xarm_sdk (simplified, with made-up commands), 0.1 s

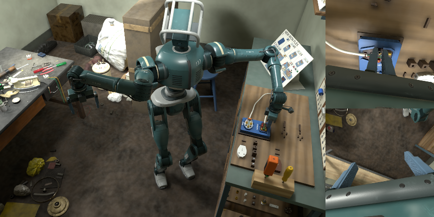R 164 -571 345, 0 0 -100, 0 100 0, 110. L 408 420 88, 1 0 -100, 69 -72 1, 11. Base. Camera 1193 -546 1253, -68 25 -69, 35 94 0
right.set_servo_cartesian([163.7, -571.0, 345.1, -180.0, 0.0, -180.0])
right.set_gripper_position(850)
left.set_servo_cartesian([407.7, 419.8, 88.0, 179.4, -0.5, 43.9])
left.set_gripper_position(82)
base.move(0.0, 0.0, 0.0)

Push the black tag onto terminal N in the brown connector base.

right.set_servo_cartesian([163.7, -571.1, 345.1, -180.0, 0.0, -180.0])
left.set_servo_cartesian([408.7, 421.2, 81.1, 179.4, -0.6, 43.8])
base.move(-0.1, 0.1, 0.0)
